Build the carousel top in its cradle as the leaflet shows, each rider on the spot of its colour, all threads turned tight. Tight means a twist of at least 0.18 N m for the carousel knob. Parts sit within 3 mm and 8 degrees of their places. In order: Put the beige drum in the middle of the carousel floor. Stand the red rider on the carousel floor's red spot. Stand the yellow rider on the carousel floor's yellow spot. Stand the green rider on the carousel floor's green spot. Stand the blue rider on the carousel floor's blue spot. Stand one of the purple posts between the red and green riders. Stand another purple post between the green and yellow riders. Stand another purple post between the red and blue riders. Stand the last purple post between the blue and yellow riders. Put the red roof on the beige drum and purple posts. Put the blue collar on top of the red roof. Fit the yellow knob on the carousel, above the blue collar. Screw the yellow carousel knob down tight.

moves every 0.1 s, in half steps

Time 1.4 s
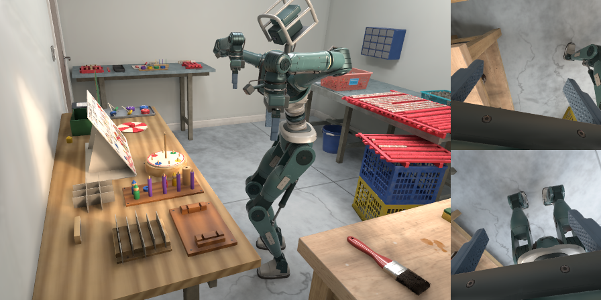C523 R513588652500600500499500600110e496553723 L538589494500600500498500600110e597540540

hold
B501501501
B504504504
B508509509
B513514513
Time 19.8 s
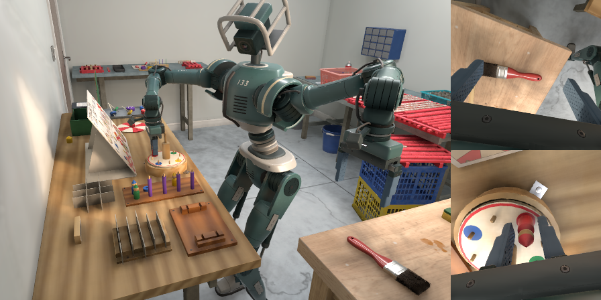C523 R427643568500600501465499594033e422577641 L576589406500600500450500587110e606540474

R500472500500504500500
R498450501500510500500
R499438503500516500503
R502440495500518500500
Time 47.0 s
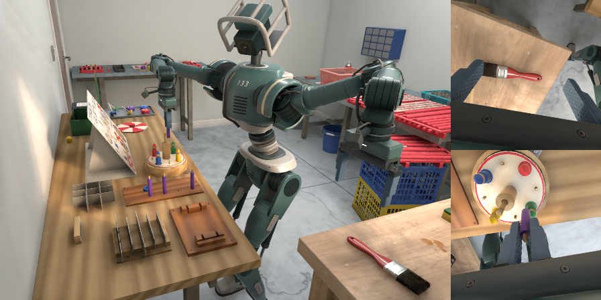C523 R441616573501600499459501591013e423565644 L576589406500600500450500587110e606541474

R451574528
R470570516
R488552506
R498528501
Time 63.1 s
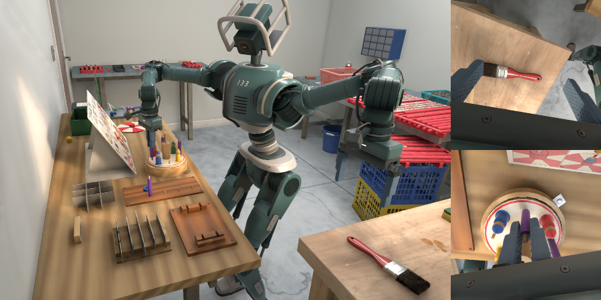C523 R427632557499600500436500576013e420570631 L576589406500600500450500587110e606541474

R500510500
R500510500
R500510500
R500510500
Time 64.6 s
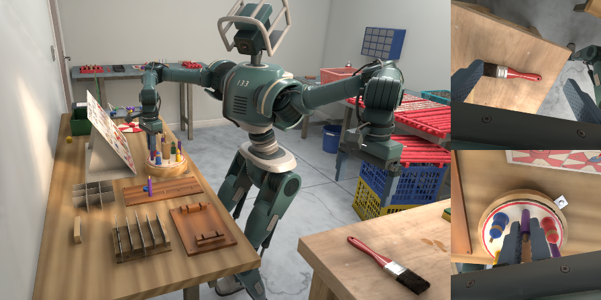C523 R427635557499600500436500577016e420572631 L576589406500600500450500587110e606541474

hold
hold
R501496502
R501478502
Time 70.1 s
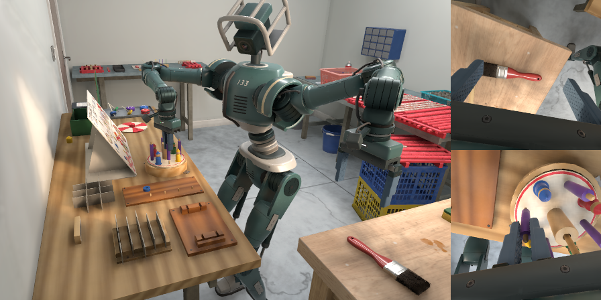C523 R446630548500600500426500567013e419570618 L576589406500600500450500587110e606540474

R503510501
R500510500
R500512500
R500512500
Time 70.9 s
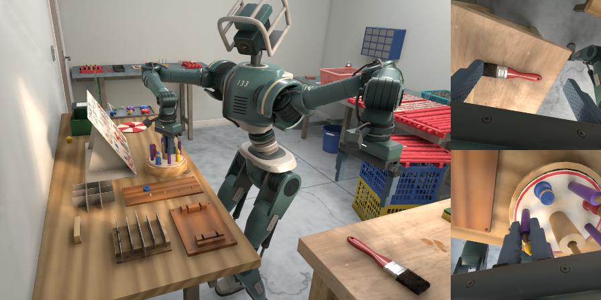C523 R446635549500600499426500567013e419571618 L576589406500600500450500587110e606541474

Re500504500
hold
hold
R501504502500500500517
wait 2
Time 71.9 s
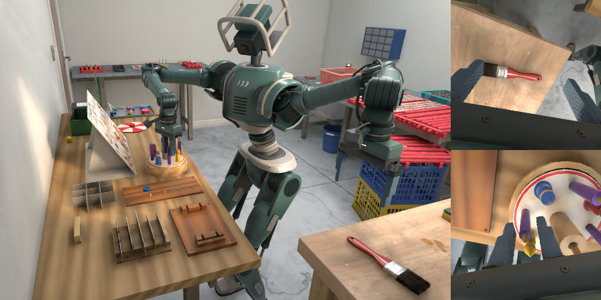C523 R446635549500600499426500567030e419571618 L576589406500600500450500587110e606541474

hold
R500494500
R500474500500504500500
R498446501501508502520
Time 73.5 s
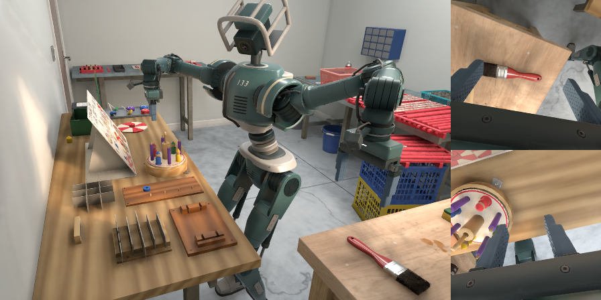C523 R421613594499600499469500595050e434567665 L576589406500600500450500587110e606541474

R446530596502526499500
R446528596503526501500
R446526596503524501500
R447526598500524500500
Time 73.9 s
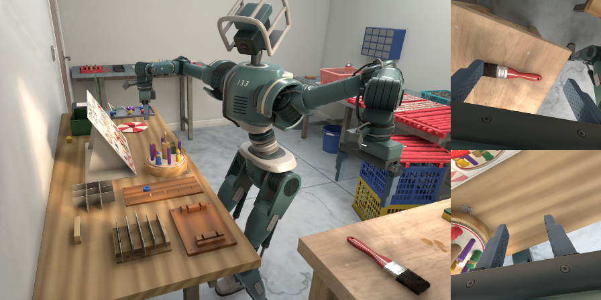C523 R410619614500600500487500599050e445572678 L576589406500600500450500587110e606541474

R447528598500524500500
R446528596501524502500
R446526596503524501500
R446526596501526502500
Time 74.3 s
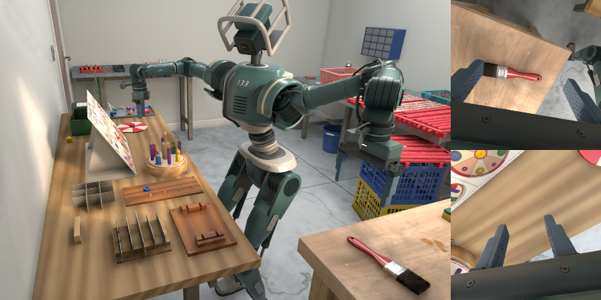C523 R399625635500600500504500600050e454574684 L576589406500600500450500587110e606541474

R445528599501526502500
R447528598500524500500
R448528595502524499500
R448532595503524501500
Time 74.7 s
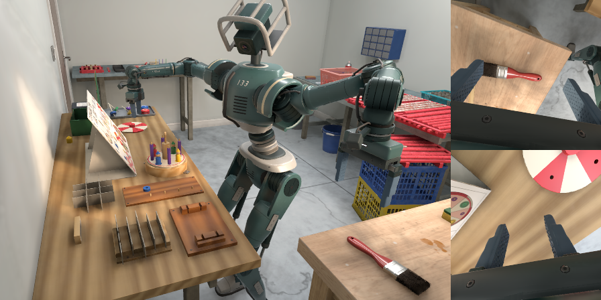C523 R388631655500600500523500597050e456574686 L576589406500600500450500587110e606541474

R452536593501524502500
R453540595501524502500
R452546590500524500500
R459552580500524500500
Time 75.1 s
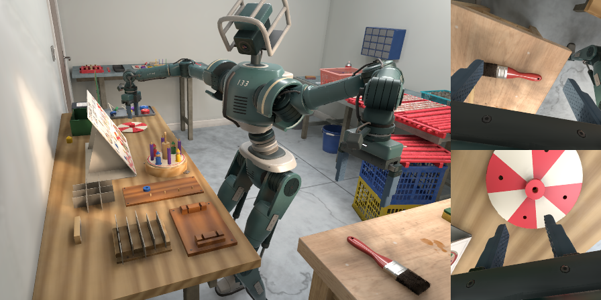C523 R378640675501600500539500592050e453575684 L576589406500600500450500587110e606541474

R472552558503520501500
R484544533503512501500
R492524511501506502500
hold
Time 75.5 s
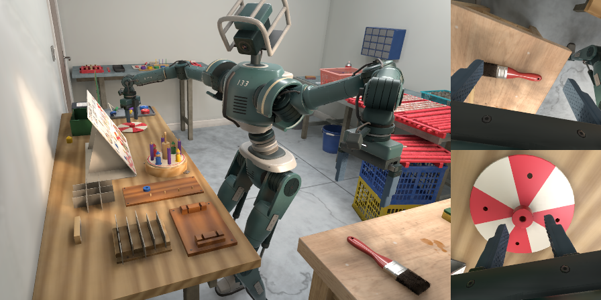C523 R375647681500600500547500588050e448577680 L576589406500600500450500587110e606541474

hold
hold
hold
R499502498
R495516498
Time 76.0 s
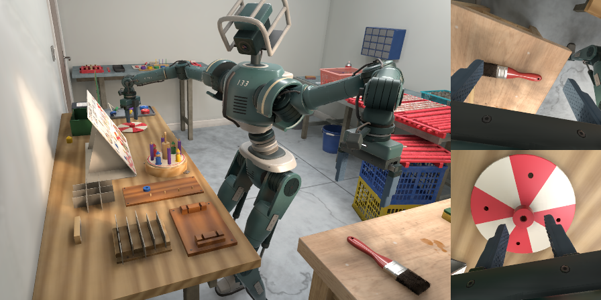C523 R375647681500600501547500588050e448577680 L576589406500600500450500587110e606541474

R492532497497500499500
R494536497
R499532498500500500460
R500520500501500502460
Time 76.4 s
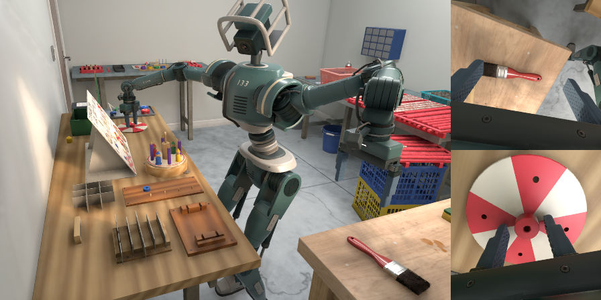C523 R374654680500600500547500588044e446578678 L576589406500600500450500587110e606541474

R500508500500500500460
R500502500500500500461
hold
R500500500
R500496500
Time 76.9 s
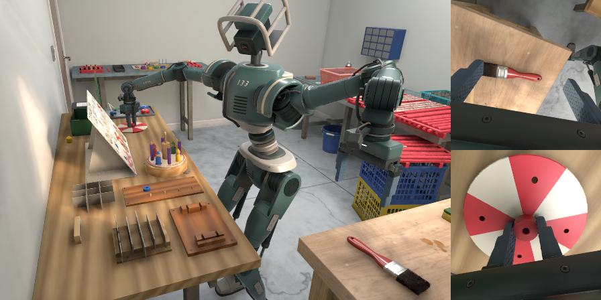C523 R374655680500600500547500588029e446579678 L576589406500600500450500587110e606541474

R500476500
R498448501500502500500
R496416502500504500500
R497396499500506500500
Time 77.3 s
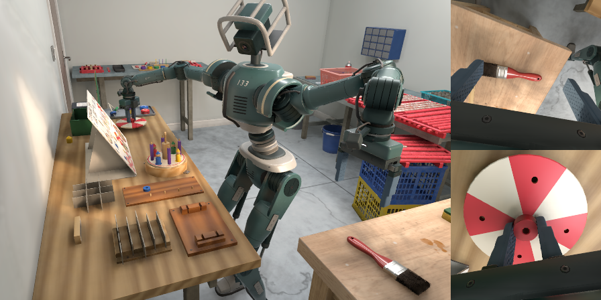C523 R373645680500600500548500588029e447577680 L576589406500600500450500587110e606541474

R502394487500506500500
R514406470500506500500
R529428444500506500500
R543446423500506500500
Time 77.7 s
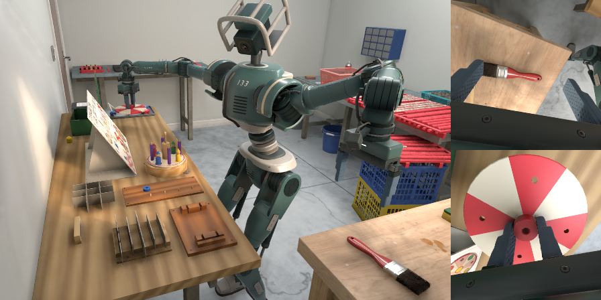C523 R377626674500600500552500585029e451574683 L576589406500600500450500587110e606541474

R552460410500506500500
R555470403499506498500
R556476401497506499500
R558480400497506499500
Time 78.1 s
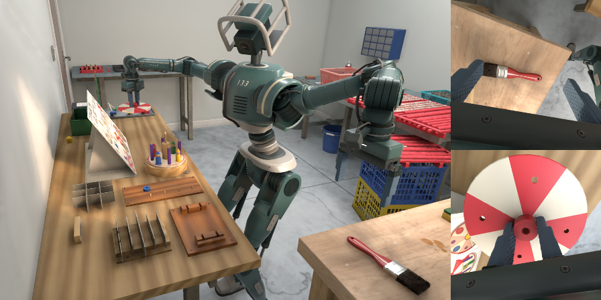C523 R388618655499600500556500583029e456574686 L576589406500600500450500587110e606541474

R557482398497506499500
R557484398499506498500
R557484398499506498500
R557484398499506498500
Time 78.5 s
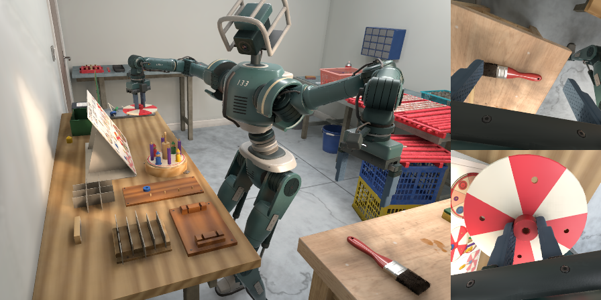C523 R400614635499600501559500580029e454573684 L576589406500600500450500587110e606541474

R557484398497506499500
R557486398497506499500e460492471 Le499500498
R556486401499506498500e454488463
R555484401500506500500e449486454
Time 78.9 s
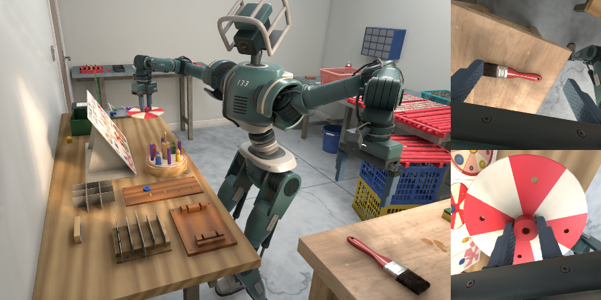C523 R412611614500600500563500578029e446572678 L576589406500600500450500587110e606540474

R555486399499506498500
R555486399497506499500
R555488399497506499500
R556490401500506500500
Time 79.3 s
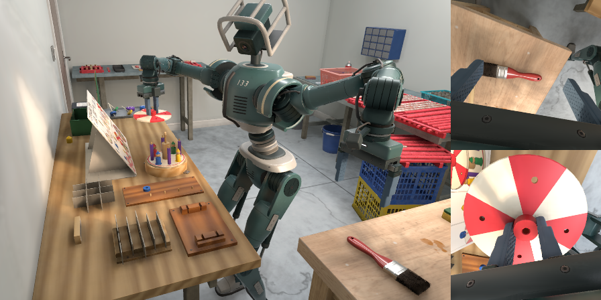C523 R423608592500600500566500575029e434569665 L576589406500600500450500587110e606541474

R555492399500506500500e446478409
R554494400498506501500e453476402
R551502403497508499500e461482401
R550512411499506498500
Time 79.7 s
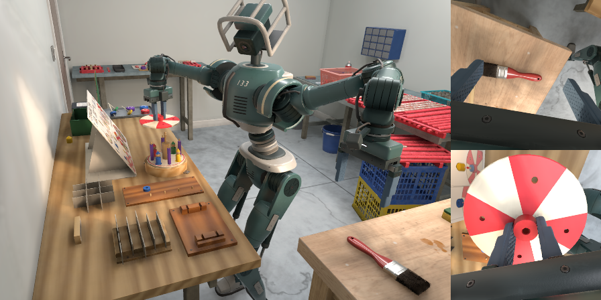C523 R435608571500600500570500572029e423565644 L576589406500600500450500587110e606541474

R536522436500504500500
R521528462
R508520485497502499500
hold
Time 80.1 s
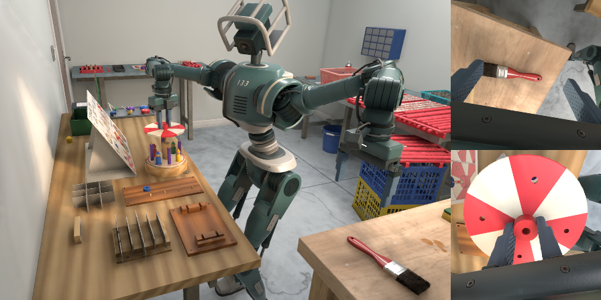C523 R440612562500600500571500570029e420566634 L576589406500600500450500587110e606541474

hold
hold
hold
R501504502502500499500
R501508502504502498500
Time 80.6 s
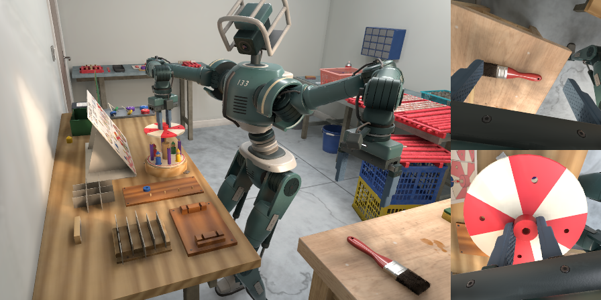C523 R440613562500600500571500570029e420566634 L576589406500600500450500587110e606541474

R501510502
R500508500
R500508500
R500508500
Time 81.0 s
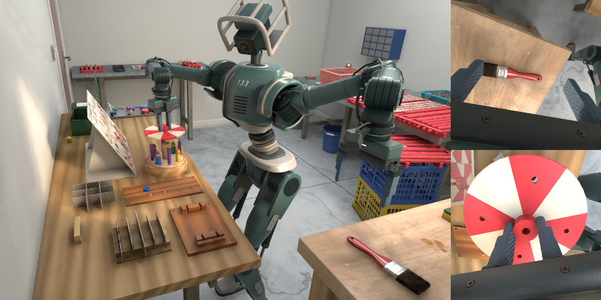C523 R440615562501600501572499569029e420567633 L576589406500600500450500587110e606541474

hold
hold
hold
R502518499
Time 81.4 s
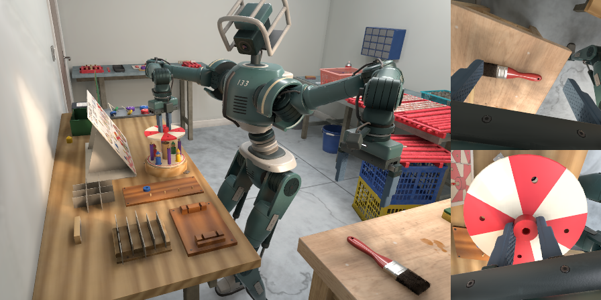C523 R440615562501600501572499569029e420568634 L576589406500600500450500587110e606541474

R502534499500498500500
R503538501
R501530502
R500524500
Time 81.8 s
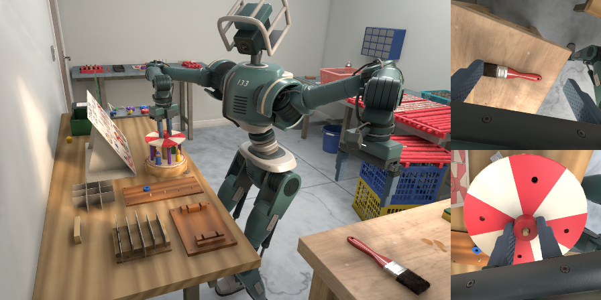C523 R441622562501600501571499570029e420571634 L576589406500600500450500587110e606541474

R500518500
R500516500
R500514500
R500508500
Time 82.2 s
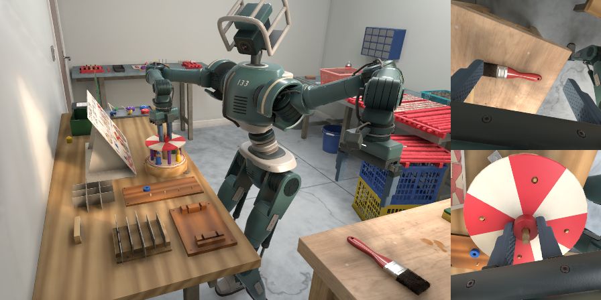C523 R441626562501600501571499570029e420573634 L576589406500600500450500587110e606541474

hold
hold
R500500500500500500500
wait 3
R500500500500500500519
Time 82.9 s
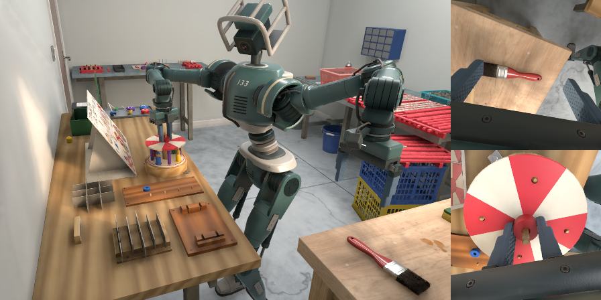C523 R441626562501600501571499570029e420573634 L576589406500600500450500587110e606541474

hold
hold
hold
hold
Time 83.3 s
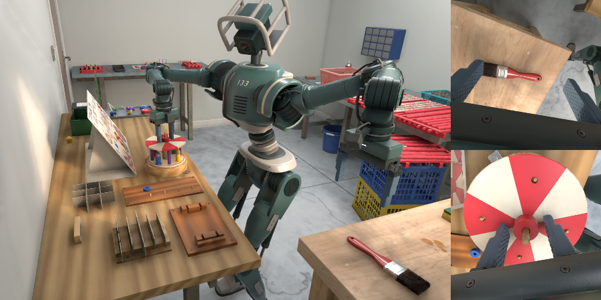C523 R441626562501600501571499570048e420573634 L576589406500600500450500587110e606541474

R500488500502500499500
R503472496502500499496
R508462476
R514462450
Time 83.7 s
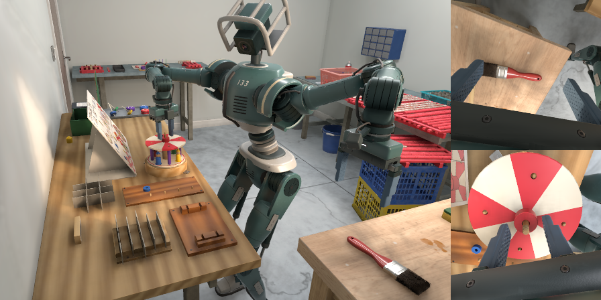C523 R441621560501600501571498570044e420571631 L576589406500600500450500587110e606541474

R511474422
R503494406
R489516402
R476532407498500501500
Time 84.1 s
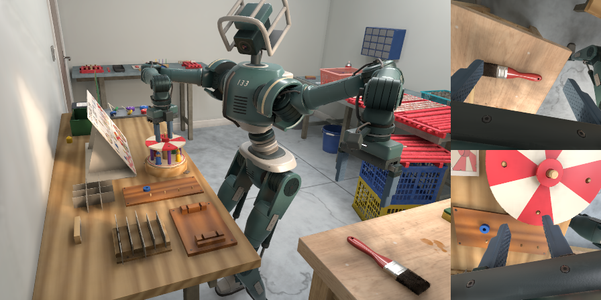C523 R442619542501600502571498570044e419570613 L576589406500600500450500587110e606541474

R468548413
R465556419
R467566425
R469572428
